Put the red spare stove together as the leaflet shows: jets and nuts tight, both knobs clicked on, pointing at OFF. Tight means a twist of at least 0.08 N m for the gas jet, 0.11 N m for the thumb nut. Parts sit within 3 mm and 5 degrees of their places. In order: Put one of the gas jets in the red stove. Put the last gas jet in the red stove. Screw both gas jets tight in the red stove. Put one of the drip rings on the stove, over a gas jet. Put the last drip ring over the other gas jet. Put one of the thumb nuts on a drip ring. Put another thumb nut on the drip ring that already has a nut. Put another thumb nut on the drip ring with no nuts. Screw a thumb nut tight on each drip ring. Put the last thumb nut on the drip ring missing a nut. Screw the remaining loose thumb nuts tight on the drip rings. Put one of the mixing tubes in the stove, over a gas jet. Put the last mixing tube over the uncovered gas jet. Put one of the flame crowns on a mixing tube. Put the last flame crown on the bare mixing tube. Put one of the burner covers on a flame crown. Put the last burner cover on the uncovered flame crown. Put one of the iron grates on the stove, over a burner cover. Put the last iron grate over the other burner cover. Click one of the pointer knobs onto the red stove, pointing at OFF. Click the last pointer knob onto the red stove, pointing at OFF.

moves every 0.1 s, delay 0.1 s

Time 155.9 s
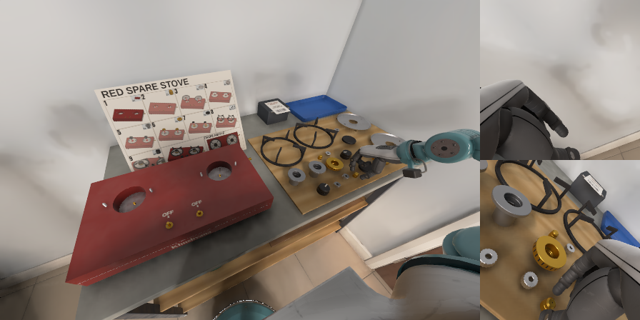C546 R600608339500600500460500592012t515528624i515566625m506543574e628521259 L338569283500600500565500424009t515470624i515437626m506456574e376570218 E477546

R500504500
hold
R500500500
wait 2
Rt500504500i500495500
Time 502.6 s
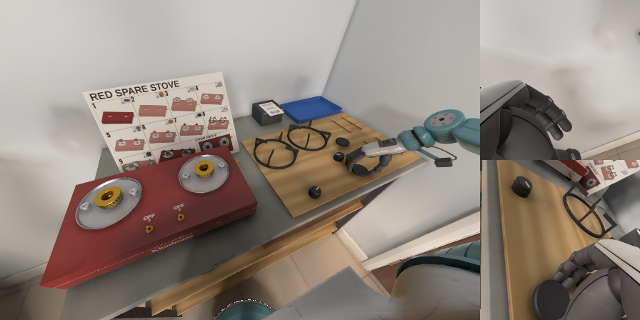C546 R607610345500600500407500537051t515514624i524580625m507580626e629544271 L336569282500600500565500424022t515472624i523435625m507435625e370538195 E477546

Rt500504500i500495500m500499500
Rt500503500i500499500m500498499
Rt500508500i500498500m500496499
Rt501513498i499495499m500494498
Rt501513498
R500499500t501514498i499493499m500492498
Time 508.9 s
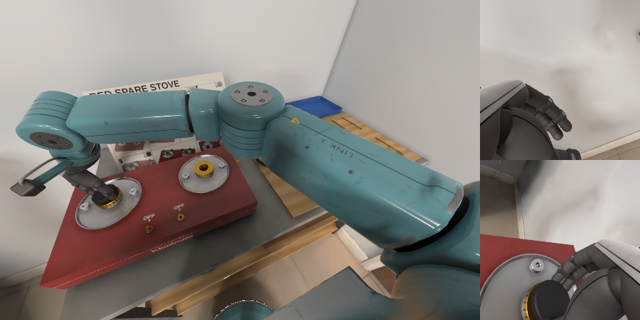C546 R414587306513599495408514536047t515516624i524578625m507578625e503536306 L336569282500600500565500424022t515472624i523435625m507435625e370538195 E477546

R504502499504500511500
R501501499
hold
hold
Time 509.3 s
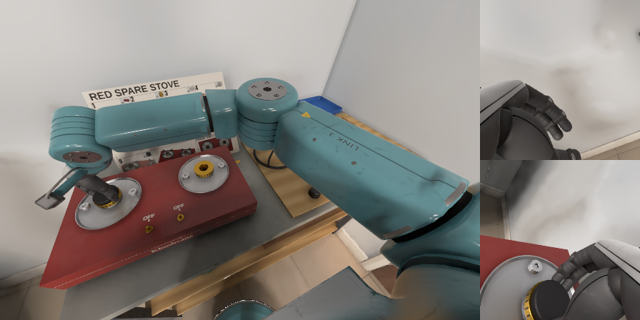C546 R414588306500600501407500537047t515516624i524578625m507578625e509537312 L336569282500600500565500424022t515472624i523435625m507435625e369538195 E477546

hold
R500501500t500507499i500497500m500497500
Rt500499500i500499500m500499500
R500501500i500501500m500501500
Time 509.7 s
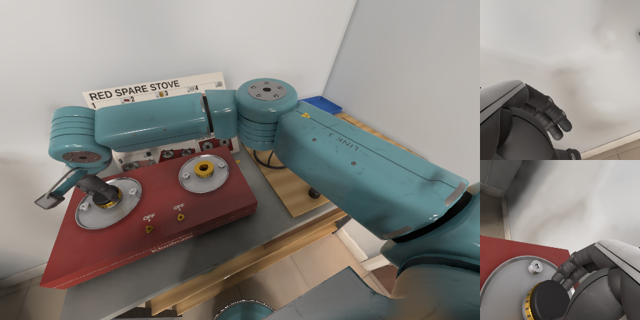C546 R414588306500600501407500537048t515515624i524578625m507579626e509537311 L336569282500600500565500424022t515472624i523435625m507435625e370538195 E477546

Rt500499500i500502500m500502500
Rt500499500i500503500m500503500
R500500500t500498500i500503500m500503500
R500495500t500494500i500505500m500505500
R501488501t500495500m500503500
R507483503500501500500t500497500
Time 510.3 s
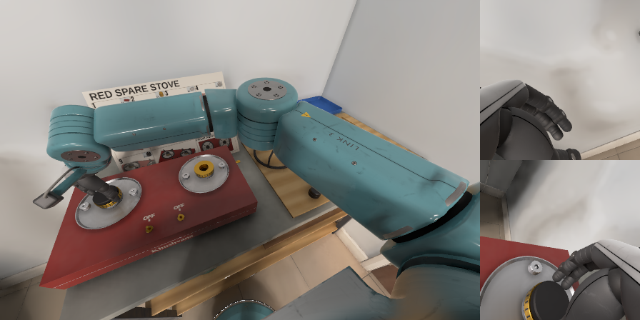C546 R414587306500600500407500537059t515510624i524583625m507584626e509537311 L336569282500600500565500424022t515472624i523435625m507435625e370538195 E477546

R516482506500503500500e515486509
R529484511500504500500e527485516
R539488516500506500500e536487520
R547492520500507500500e542491521
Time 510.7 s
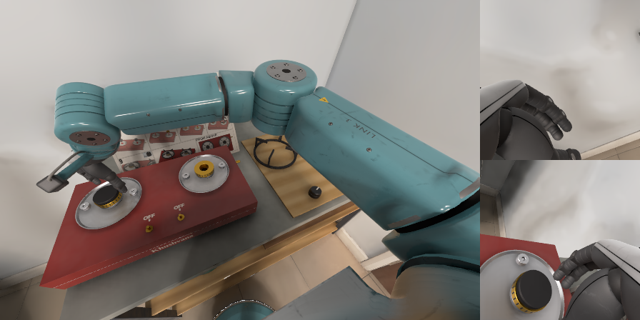C546 R423580310500600501409499541061t515508624i524585625m507585626e515532315 L336569282500600500565500424022t515472624i523435625m507435625e370538195 E477546

R552494521499508499500e547494520
R554495521499508499500e550494517
R554497522500508499500e549495513
R553498522500508499500e551498510
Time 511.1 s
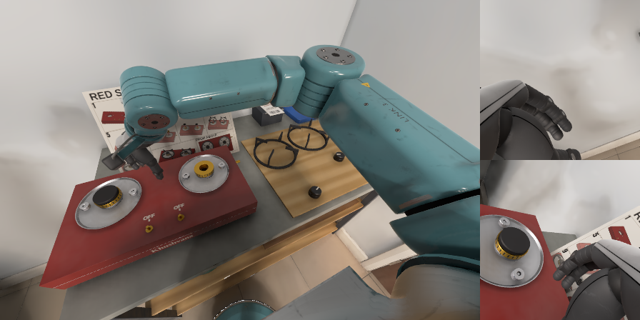C546 R444577318499600501414499551061t515508624i524585625m507585626e534528323 L336569282500600500565500424022t515472624i523435625m507435625e370538195 E477546

R553499522499509499500e550498506
R554500522499509499500
R554500522500508499500
R554501522500508499500
